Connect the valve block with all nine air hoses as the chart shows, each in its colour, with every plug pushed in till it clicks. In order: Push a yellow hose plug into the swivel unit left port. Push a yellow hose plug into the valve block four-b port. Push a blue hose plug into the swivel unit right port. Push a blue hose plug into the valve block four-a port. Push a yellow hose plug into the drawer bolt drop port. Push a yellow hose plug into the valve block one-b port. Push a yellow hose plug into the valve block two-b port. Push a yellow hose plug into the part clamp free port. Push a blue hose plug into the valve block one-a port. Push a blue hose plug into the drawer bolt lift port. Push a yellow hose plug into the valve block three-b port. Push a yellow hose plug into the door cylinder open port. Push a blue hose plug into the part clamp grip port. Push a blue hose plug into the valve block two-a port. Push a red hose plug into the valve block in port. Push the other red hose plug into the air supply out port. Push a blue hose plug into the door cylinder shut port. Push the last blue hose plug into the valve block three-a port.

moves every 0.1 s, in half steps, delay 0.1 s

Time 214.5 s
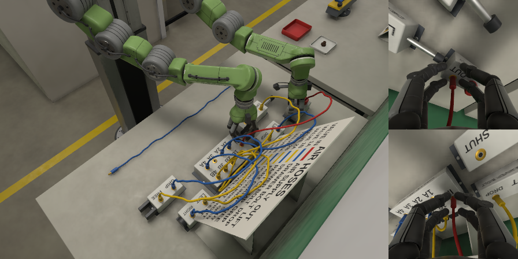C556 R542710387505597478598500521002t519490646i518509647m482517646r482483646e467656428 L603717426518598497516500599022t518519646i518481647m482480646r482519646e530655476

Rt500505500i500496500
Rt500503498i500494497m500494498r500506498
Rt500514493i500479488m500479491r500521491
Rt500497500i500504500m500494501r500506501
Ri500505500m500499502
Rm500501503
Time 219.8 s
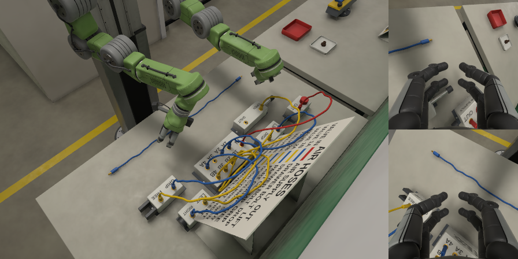C556 R469698376458590489513518597020t519482647i518518647m482518646r482483646e435646429 L571699457521578560590462519020t519518647i518482647m482482646r482518646e510651478

R395512467503472530500 L455508556528530509500
R397512469502472532500e465544512 L457508552525530511500e456504536
R403512469502472532500e467548514 L462510550525528511500e458502536
R407516470500472532500e465550516 L464512546526528509500e458510536
R413516470500472532500e465544520 L466514544528528509500
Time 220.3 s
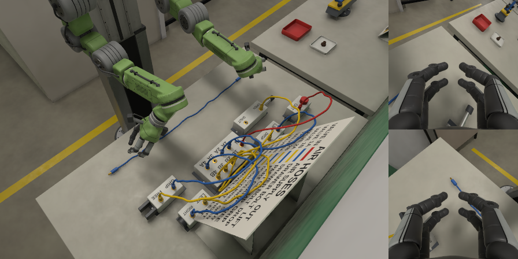C556 R444701368441578479485515598020t519482647i518518647m482518646r482483646e425655433 L561701471532566568594469486020t519518647i518482647m482482646r482518646e497653489

R419518474498472532500e481526511 L470514541528528509500e462524536
R427516477497472530500e483506511 L472514537528528507500e464532534
R435518481495472530500e485498515 L476516533528528507500e466532534
R443522485493472530500 L479520529528528507500e470528533
R451524488493470530500e479514521 L481520523526530505500e470530533
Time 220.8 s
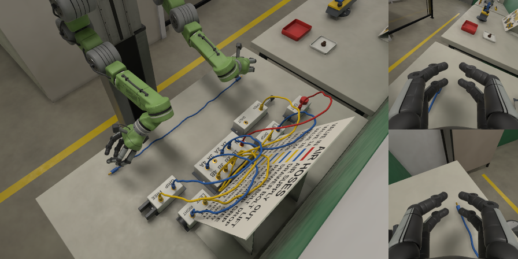C556 R425705361429560463460508591020t519482647i518518647m482518646r482483646e416660438 L555704480546552572588482456020t519518647i518482647m482482646r482518646e487660499

R462524490493470530500e485504517 L483522517526530503500e473530531
R472522493491472528500 L487520513526528501500
R482520497491476524500 L492520510524524501500
R488518499491480518500 L494518506518520501500
R496510500493486512500 L496512502512514501500
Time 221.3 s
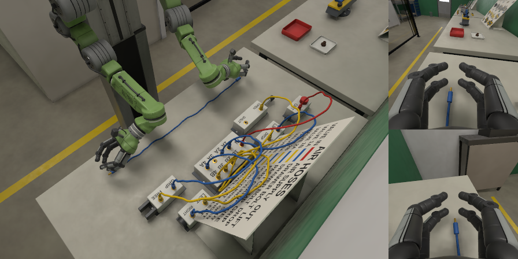C556 R417710358428540444439501579020t519482647i518518647m482518646r482483646e410662445 L552709483562537569575497434020t519518647i518482647m482482646r482518646e481666507

R498508502496492508500 L498506502508508500500
R500502502498496504500 L500502502504504500500
R498502502498498502500 L500502502
hold
hold
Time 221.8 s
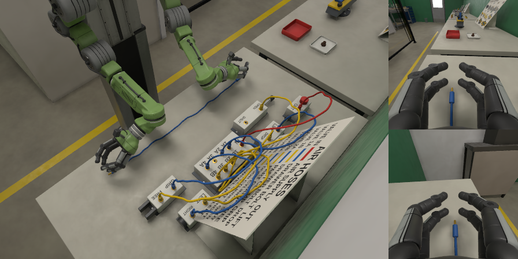C556 R417711358429535438434500575020t519482647i518518647m482518646r482483646e409664447 L552711483566534567571500430020t519518647i518482647m482482646r482518646e480667508

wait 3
R502500502 L500500502
hold
L500500502
hold
hold
R511516517e502516502 L490518496e500498500
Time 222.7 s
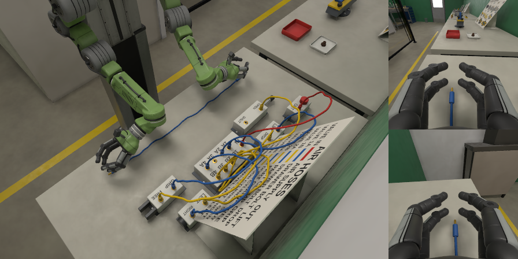C556 R417711358429535438434500576020t519482647i518518647m482518646r482483646e409664447 L552711483566534567571500430020t519518647i518482647m482482646r482518646e480667508

R521536527 L484538489
R521552527 L486554489
R513554517 L492556492
R506548508 L496550498500502500500
R502534502 L498536500
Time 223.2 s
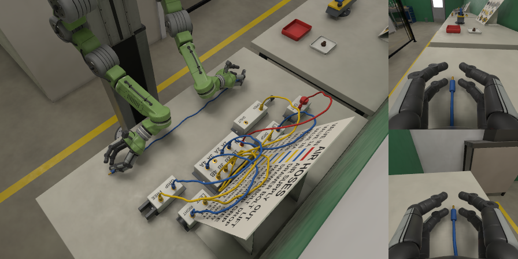C556 R421722362429534438435500576020t519482647i518518647m482518646r482483646e411669446 L550722481566534567571500430020t519518647i518482647m482482646r482518646e481670505

R498520502 L498522504
R498512504 L498512502
R498506502 L498506502
R500504502 L498504502
hold
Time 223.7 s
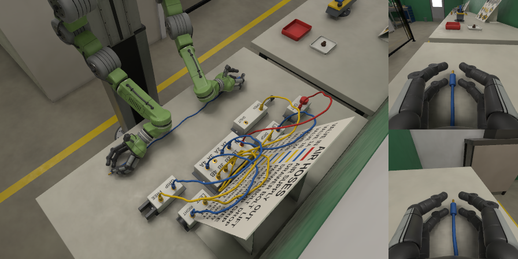C556 R421726362429534438434500576020t519482647i518518647m482518646r482483646e412671445 L550727481566534567571500429020t519518647i518482647m482482646r482518646e481673504

hold
Rt500503500i500497500m500498500r500502500 L500502502t500497500i500503500m500502500r500498500
Rt500505500i500495500m500496500r500505500 Lt500495500i500505500m500504500r500495500
Rt500505500i500495500 Li500505500
Rt500505500i500494500m500496500r500505500 Lt500495500i500505500m500505500r500495500
Rt500505500i500494500m500495500r500506500 Lt500495500i500505500m500505500r500495500
R498502502t500505500i500494500r500506500 Lt500495500i500505500m500505500r500494500
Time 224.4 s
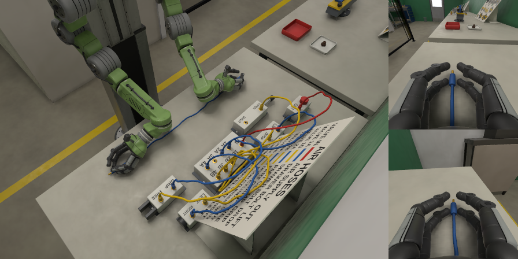C556 R421726362429535438434500575010t519488647i518513647m482515646r482486647e412671445 L550727481567534567571500429010t519513647i518487647m482484647r482515647e481673504

Rt500505500i500494500m500500499r500502500 Lt500495500i500505500m500506500r500494500
Ri500497500m500498500r500503499 Lt500495500i500505500m500501499r500499499
Rt500503499i500495498m500493498r500508497 Lt500502500i500499500m500505499r500497499
Rt500501499i500498498m500493499r500507498 Lm500506499
Rt500498499i500501499m500495499r500505498 Lm500507499r500496499
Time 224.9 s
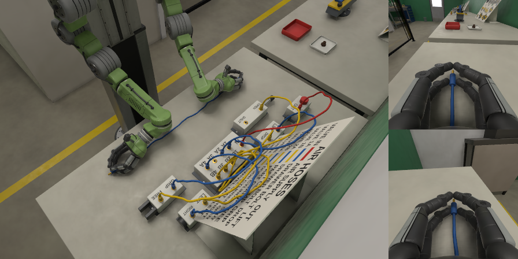C556 R421726362429535438434501575000t519493647i518507647m482514647r482487648e412671445 L550727481567534566571500429000t519507647i518492647m482485647r482513647e481673504

Rt500497500i500503500r500503499 Lm500507498r500495498
Lm500508498r500494498
Lr500493498
Ri500501500m500495499r500504498 Lm500509497r500493498
R500500500m500494499r500505498 L500500500r500492497
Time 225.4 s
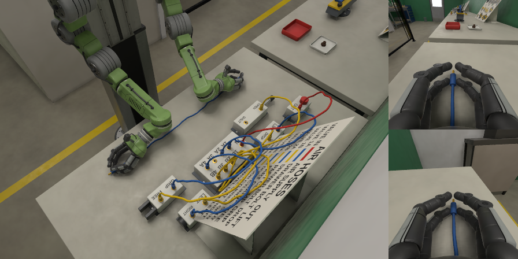C556 R421726363429535438434500575003t519490647i518509647m482513647r482487648e412671445 L550727481566534567571500429004t519510647i518490647m482487648r482513648e481673504

R508490492m500493499r500506498 L506490494m500510497
R523474483502502500500 L513476483498498500500m500510496r500491497
R540450468506510492500m500492498r500507498 L524452467494494504500m500510496
R550434458513518483500r500508498 L532434457488490509500m500511496
R552428454517524477500m500492497 L536428456483488513500m500511496r500490496
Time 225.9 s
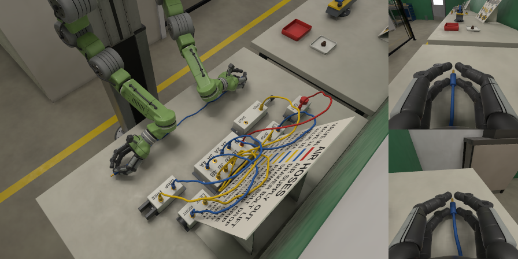C556 R427720358428539443438500578003t519490647i518510646m482513648r482487648e416669442 L553720476564537567573500431004t519510647i518490647m482488648r482513648e483671501

R548430458517526475500m500491496r500509497 L534432458483486515500m500511495r500489496
R544432460515528475500r500510496 L534434462483486515500m500512495r500488495
R542434460515528473500 L534434464481484515500
R538436460513528473500m500490496r500511496 L536436466481484513500m500512495r500487495
R534434462511526473500r500511496 L536436468481484513500
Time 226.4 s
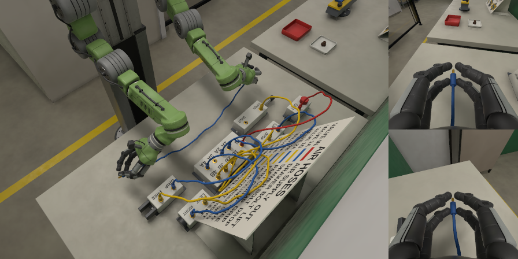C556 R439704347428561467458500591003t519490647i518510646m482513648r482487648e429657425 L562704465549555568581500441004t519510647i518490647m482488647r482513648e491660490

R532438465511526473500m500489495r500511495 L533436470481486511500m500513494r500486494
R530438467509528470500r500512495 L533436472479486511500
R530440467507530470500m500488495 L531438471477484511500r500485494
R529440471505528470500r500513495 L531440471477484511500m500514494r500485494
R527442473503528470500m500487495 L529444473479484511500
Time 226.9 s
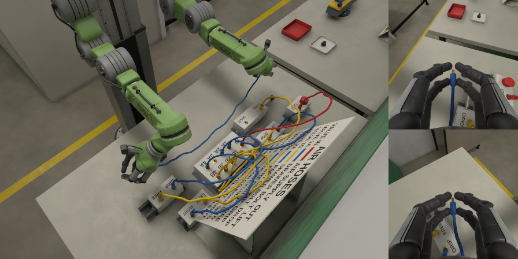C556 R448689338440580489482499598003t519490647i518510646m482513647r482488647e437641408 L570689457534571562588500453004t519510647i518490647m482488647r482513647e502647481

R525444475501528472500m500486494 L529444475477484511500m500515494r500484493
R523446477501530472500r500514494 L527446475478484509500m500515493
R523448481501530470500 L527446475476484509500r500483493
R521450483497530470500m500485494r500515494 L525450477476482507500m500516493
R523452485495530472500m500485493 L525450477476482507500r500482493
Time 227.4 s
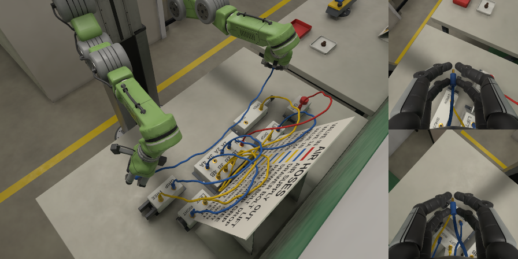C556 R455676332461592504508499600003t519490647i518510646m482513647r482488647e438628396 L578675449518584551594500466004t519510647i518490647m482488647r482513647e514633475

R524456491495530474500m500484493 L523454479476482507500m500517493r500482492
R528456495495530474500r500516493 L521454479476484505500
R532460504493530474500m500483493 L517458479476482505500r500481492
R534462510491530474500 L513462479474482503500m500518492
R537466518491532476500r500517493 L509466476474482503500r500481491
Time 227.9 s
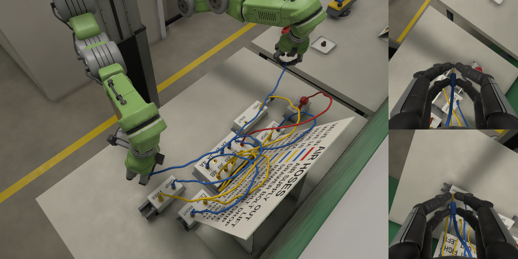C556 R463666330485599506534500594003t519490647i518510646m482512647r482488647e436623392 L583665442506593535598500482004t519510647i518490647m482488647r482512647e523621473

R543470524491532478500m500482492 L503470474474480503500m500519492r500480491
R549474530489532477500r500518492 L497472472474480503500
R552480535487532477500m500481492 L491478470472480501500m500520491
R554484539487532479500e506532532 L486482467472480499500e504508502
R558488545487532481500m500481491r500519492 L480486465472478499500r500479490
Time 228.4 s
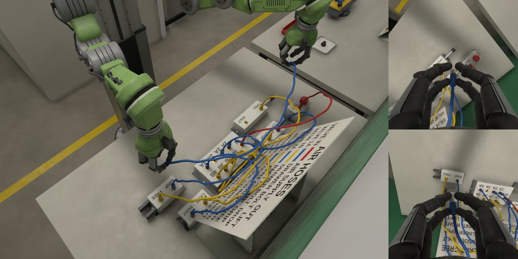C556 R476659336505600496559500581003t519490647i518510646m482512647r482488647e436627398 L583658433500599513600500499004t519510647i518490647m482488647r482512647e527617474

R562494551485534483500m500480491e514536543 L474496463474478499500m500521491e500518502
R563502557485534483500 L470502461474476497500
R567508561485534485500r500520491e522544549 L464510458472476495500m500522490r500478490e490528500
R571518563485536487500m500479490 L456520458472476495500r500478489
R573530566484536489500r500521491 L448532457472474493500
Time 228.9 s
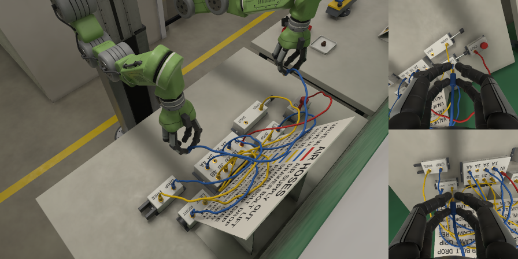C556 R494659349515597480580500560003t519490647i518510646m482512647r482488647e439638410 L576659422502600491598500520004t519510647i518490647m482488647r482512647e523624476

R571542567484536489500 L442544459472472493500r500477489
R565556567486536491500m500478490r500521490 L436558461474472493500m500523489
R559570563486534493500r500522490 L431572467476474491500
R548584550488530495500 L433584475480474491500r500476488
R534592540492528496500m500477489 L435592483482476491500m500524489
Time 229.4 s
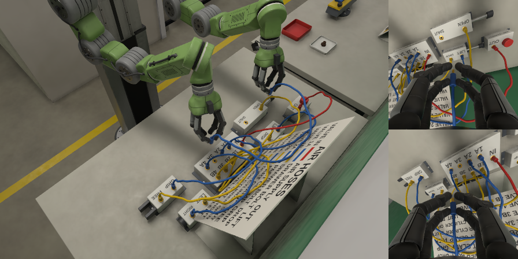C556 R511673364512592463595500532003t519490647i518510646m482512647r482488647e447653423 L561673411514595471591499543004t519510647i518490647m482488647r482512647e510650480

R519596525494524496500r500523489 L442598493484478493500m500524488
R509596516496518498500 L448598504488480493500
R502586510496512498500m500476489e487532515 L459586510492484496500m500525488r500475488
R500568508498508498500 L469570511496490498500
R498546504m500476488r500524488 L479548511498494498500r500475487
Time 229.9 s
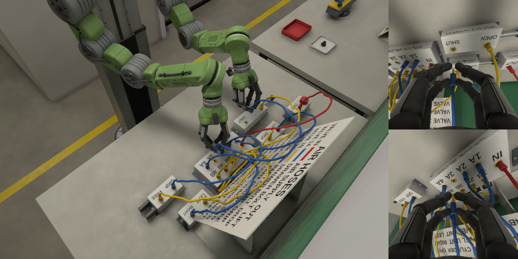C556 R515697369507590457599500516003t519490647i518510646m482512647r482488647e447666429 L549697411525590465582500558004t519510647i518490647m482488647r482512647e495673489

R498528502 L488530507m500525487r500474487
R498516502m500475488 L494514504m500526487
R498508502500500500500r500525487 L496508504
Rm500475487 Lr500473486
Lm500526486
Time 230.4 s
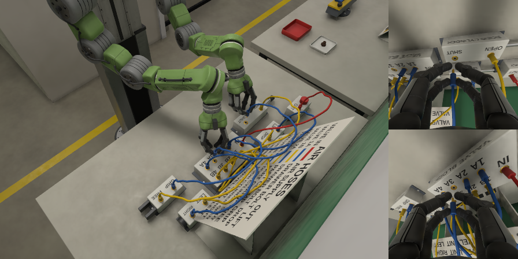C556 R515703369507590457599500515003t519490647i518510646m482512647r482488647e445669430 L546703412526590465581499559004t519510647i518490647m482488647r482512647e492677493

Rm500474487r500526487 Lm500527486
hold
R498504502r500526486 L500502502r500472486
R500524504496500496500m500474486r500527486 L502524504498498500500r500472485
R502544506494500494500m500473486 L504546508496498498500m500528486
R500544506494500494500 L502546508498500498500m500528485
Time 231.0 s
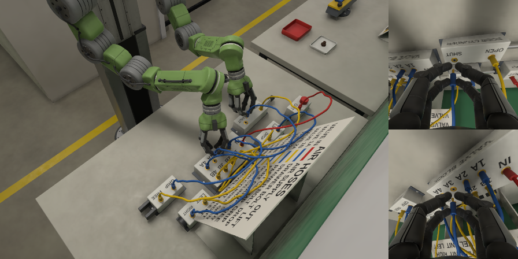C556 R515706370508589456599498515003t519490647i518510646m482512647r482488647e445670431 L547706413526590465580500560004t519510647i518490647m482488647r482512647e491678494

R500530504r500527485 L500530504r500471485
R498518502m500473485r500528485 L498520500r500471484
R498514502m500472485 L498516500m500529485
R498514500 L498512500r500470484
R498512502 L498510502m500529484
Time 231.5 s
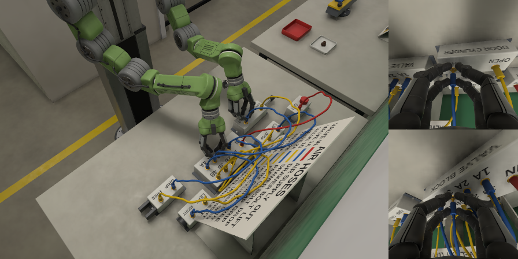C556 R516713370510588454599497515003t519490647i518510646m482512647r482488647e442674433 L547713413527589464580500560004t519510647i518490647m482488647r482512647e490681497

R498508502r500529484
Rm500471484 Lm500530484r500470483
hold
Lr500469483
R498504500502500502500r500530484 L500502500502500502500m500530483
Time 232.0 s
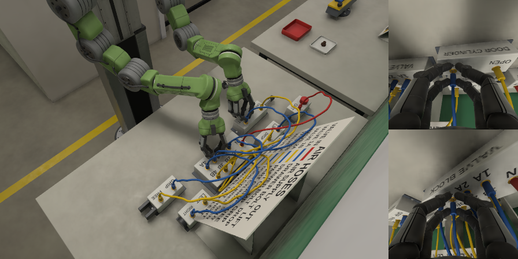C556 R516713370510588454599496515003t519490647i518510646m482512647r482488647e442675433 L547714413527589464580500559004t519510647i518490647m482488647r482512647e490682497

R498502500512500503500r500530483 L500502500508500506500
R498502500522500505500m500470483 L500500500515500513500m500531483
R498500500528498505500 L500500498521500515500r500468482
R498500500528498505500r500531483 L500500498523500515500
R498500500530498505500 L500498498521500515500
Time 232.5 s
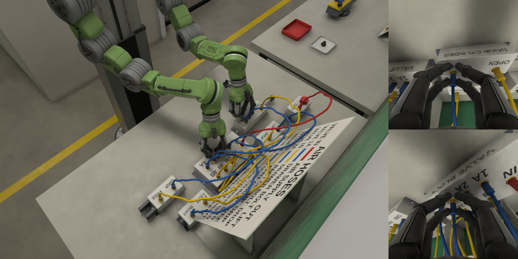C556 R516713370509594467599496515003t519490647i518510646m482512647r482488647e444671429 L547714413520594474580500559004t519510647i518490647m482488647r482512647e493678492

R498500500528500505500m500469483 L500498500519500515500
R498508502518500503500r500531482 L498508502514500511500m500532482
R498520506508500502500 L496518506r500467481
R496530508m500469482r500532482 L496528508
R496534506 L496534506
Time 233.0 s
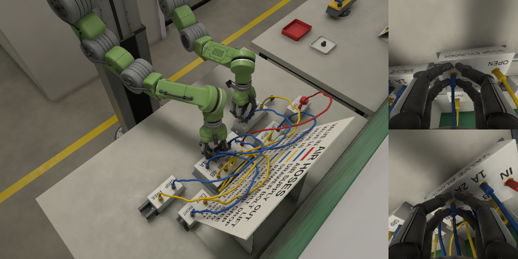C556 R516714370506598481599496514003t519490647i518510646m482512647r482489646e448667423 L547715413512598484580500559004t519510647i518490647m482488647r482512647e498673485

R498528502m500468482 L498526502r500467481
R498522502 L500522502m500533482
R498516502 L500512500
R498508500t500497500i500503500m500471483r500529484 L502504498t500503500i500495500m500530482r500470482
Rt500491500i500509500m500477485r500523486 L502502498t500510500i500488500m500523484r500476484
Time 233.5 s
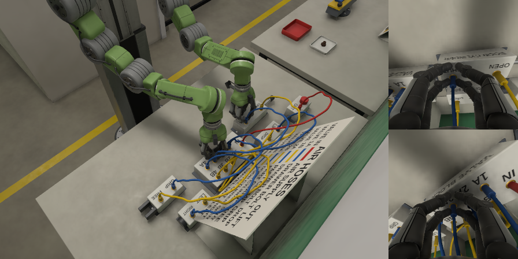C556 R516715371507598480599496515003t519490647i518510646m482511646r482489646e448667423 L547716413512598484580500559003t519510646i518491646m482489647r482511647e498673485

Rt500491500i500509500m500479486r500521486 L500502500t500510500i500486500m500522485r500478485
Rm500481487r500520487 Li500491500m500520486r500479485
Ri500504500m500482489r500518489 Lt500505501i500494501m500519488r500481487
Rt500498500m500483491r500517491 Li500495502m500518490r500482489
Rm500484492r500515492 Lt500505502m500517491r500483490
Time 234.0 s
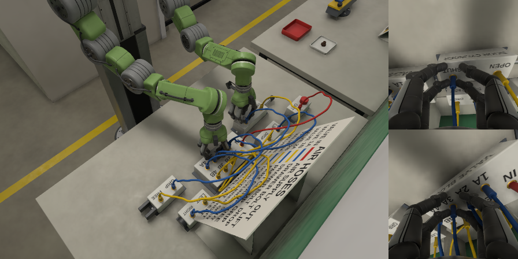C556 R516716370506598481599497514021t519482646i518519646m482512643r482488643e448667423 L547716413511598485580500559020t519517645i518481645m482488644r482512644e498673485

R498502502m500485493r500514493 Lm500516491r500484491
Rt500498501m500487494r500513495 Lt499506502m500514492r500485492
Rm500488495r500512496 Lm500513493r500486493
Rm500489496r500511497 Li500495503m500512494r500487494
Rm500491496r500509497 Lt500505502i500495503m500511495r500488495
Rm500492497r500508497 Lm500509496r500490496
Rt499499500m500493498r500507498 Lm500508497r500491497
Rm500494499r500505499 Li500494502m500507497r500492496
Rm500496499r500504499 Lt501502501m500505498r500493497
Rm500497500r500503500 Lm500504499r500494498
Rt501501500m500498500r500502500 Lt501501501m500503499r500496498
Rm500499501r500500501 Lm500502500r500497499
Rm500500501r500499501 L498500500m500501500r500498500
R498492502m500501501r500498501 L498494502t500500501m500500501r500499500
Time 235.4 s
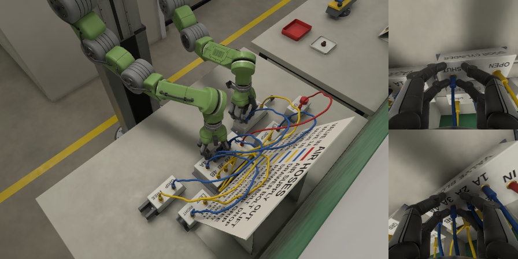C556 R516716371506598482599497514023t518480647i518520646m482514645r482487645e448667423 L547716413511598485581500559026t519521648i518479647m482486645r482513644e498673485

R496478504m500502501r500498501 L498484502t500499500m500499500r500500501
R494462510498496500500m500503500r500496501 L496472506t500498499i500499500m500498500r500501500
R489450518496492498500m500503500r500496501 L491460512498500498500i500504499r500502501
R481446527490484498500m500504500r500496500 L483450525490500494500t500499499m500497501r500503501
R470444533486474497500t500498500i500502500m500505500r500496500 L476444539482502489500t500501499i500502498m500495501r500506501
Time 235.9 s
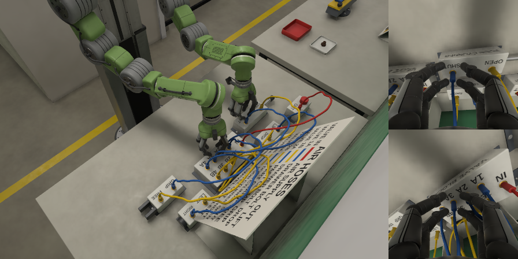C556 R514709373507598480598496518023t519481647i518520646m482517646r482483646e447667425 L547710414512598484581500559026t519520647i518477648m482484645r482515645e498672485

R458444538484468497500t500492500i500507500m500510500r500491500 L471442553479502485500t500507499i500495499m500489501r500511501
R450444536484468497500t500487500i500513500m500514500r500486500 L473442557479502483500t500512500i500488500m500485501r500516501
R440446531484468497500t500484500i500517500m500517500r500483500 L475444561479502483500t500516500i500484500m500482500r500519500
R433446525484468495500t500483500i500519500m500519501r500481500 L477446561481502485500t500518500i500482500m500481500r500519500
R425446518486468493500t500482500i500519500m500519500r500481500 L479448563481502485500t500518500i500481500m500481500r500519500
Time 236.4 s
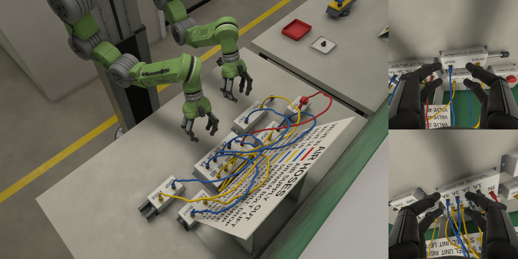C556 R503694381518594470589497545051t519466647i518533647m482533646r482467647e434670434 L540695428525590465582500558050t519534647i518467647m482467647r482533647e488678501

R419446514486468493500t500482500i500519500m500519500r500481500 L481446563481502485500t500518500i500481500m500481500r500519500
R416452508486468493500t500482500i500519500m500519500r500481500 L483448565479502485500t500518500i500481500m500481500r500519500
R416460502486468493500t500482500i500519500m500519500r500481500 L485450563477502485500t500518500i500481500m500481500r500519500
R424474496486468491500t500485500i500518500m500518500r500482500 L489464560477504483500t500518500i500482500m500482500r500518500
R434488493488468491500t500488499 L494480550479504483500t500511499i500488499r500512499
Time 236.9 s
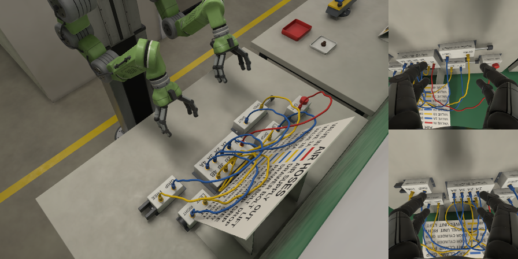C556 R483682384534588466573498569108t519438647i518562647m482561647r482438647e416673442 L536681443535578448583500556107t519562647i518439647m482439647r482561647e476682518

R452504494490472492500t500492499 L498500534481502487500
R470514495492478492500t500496500 L499512520482500489500t500501500
R484518495494486494500t499500500 L500516510488500491500i500499500r500501500
R492516498496492496500 L500516504492500494500
R498510500t500501500 L500512502
